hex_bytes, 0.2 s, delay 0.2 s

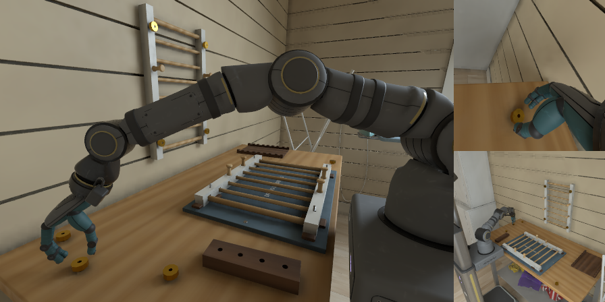R -269 274 342, 13 99 2, -98 13 -12, 38, tips 13 14 104, 20 64 105, 5 65 105. Base. Camera 309, 0 24 97, 100 0 0

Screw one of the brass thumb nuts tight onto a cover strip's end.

7FD808873800800800862800800800800800800800800800800800800
